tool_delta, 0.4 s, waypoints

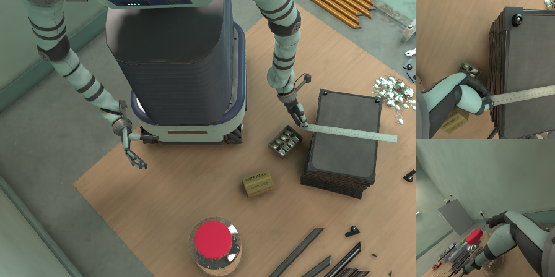R -315 1318 560, 94 12 -33, -33 -7 -94, 81, tips 13 -10 103, 18 89 104, 3 90 105. L 194 1482 706, 50 27 -82, 14 -96 -23, 0, tips 12 -35 102, 18 -47 104, 4 -47 105. Camera 1649, -9 91 41, 100 10 0

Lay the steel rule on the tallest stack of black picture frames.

R500500500 L500500500500500500521t500511501i500489501m500491500
